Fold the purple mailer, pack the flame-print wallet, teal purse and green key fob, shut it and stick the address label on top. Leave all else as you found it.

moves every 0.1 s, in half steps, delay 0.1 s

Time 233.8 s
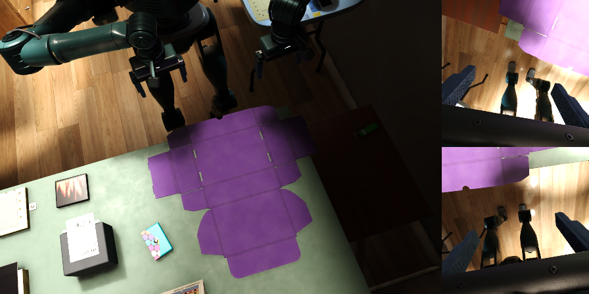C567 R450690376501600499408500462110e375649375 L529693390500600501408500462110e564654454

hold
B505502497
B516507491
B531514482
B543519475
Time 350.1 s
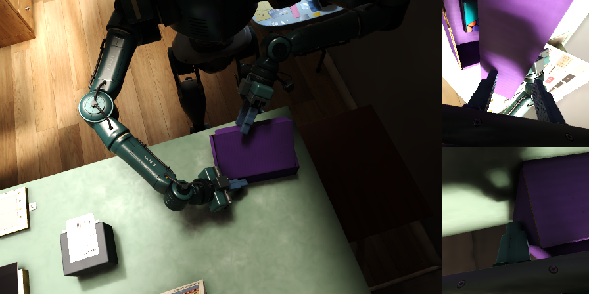C567 R505725316576557530463500593000e411681352 L502696345460564435518436426050e594659407

L499554508502502498500
L500552502
L502552502
L502550502502498500500
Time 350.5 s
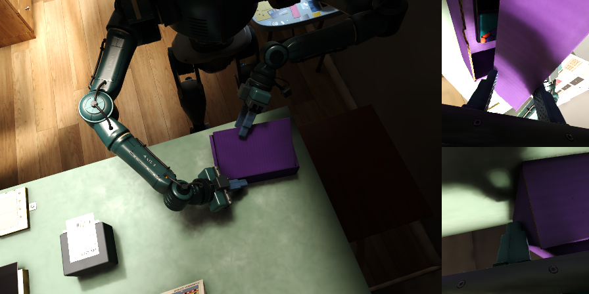C567 R505725316576557530463500593000e411681352 L501706348459565436516436425051e595664406

L504544501512498502500
L503534504527498505507
L503520506535498506500
L501510506537500507507e491478495
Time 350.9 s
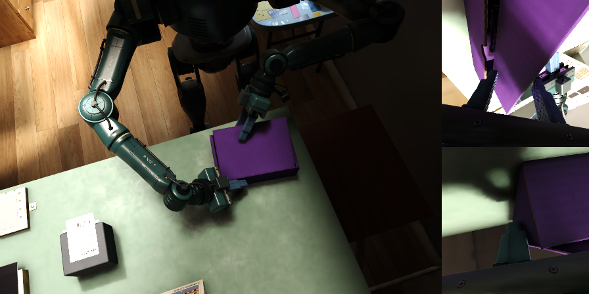C567 R505725316576557530464500593000e411681352 L501714349458569441517443420052e595668405

L501502506539500509500
L499506510539500509500
L498520514537500507500
L498532514531500506500
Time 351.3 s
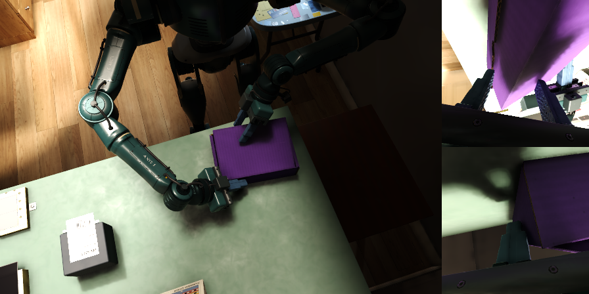C567 R505725316576557530463500593000e411681352 L501715351454580461520467408060e593664405

L499538510521500503500
L499536506
L501524504504500499500
hold
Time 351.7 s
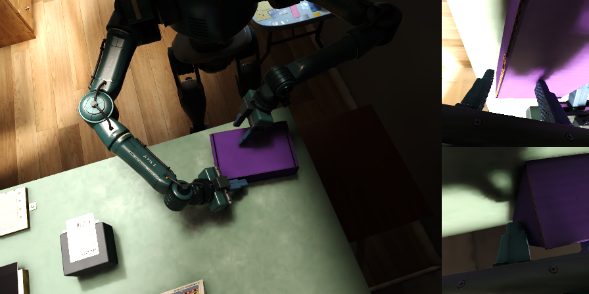C567 R505726316576557530463500593000e411681352 L501721352452583473521481404060e592668403

hold
hold
R492462489 L503464504
R482426484498502500530 L508430503502500500484
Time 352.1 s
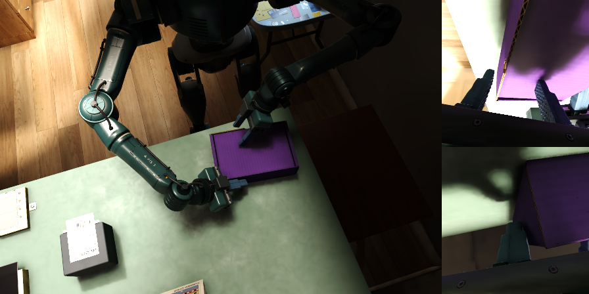C567 R505725316576557530463500593000e411681352 L501722353452584474521482404060e592669403

R472416504488510502500 L535426493506500499500
R466434533480520505500e411438530 L566452483512498496500
R451450541484528502500e397440544 L584468477513498494500
R434462533498532498500e398462554 L588476476513500492500
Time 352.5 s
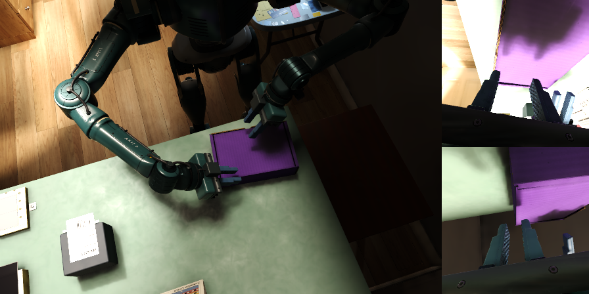C567 R499709319578561517473508596024e400671355 L510709351453586478521487403044e595664407

R413480513520534495500 L590484476513500494500
R400494495537534489500 L592490476513500494500
R393504486549536486500 L594498476513500494500
R393504482551536485500 L586500477513500494500
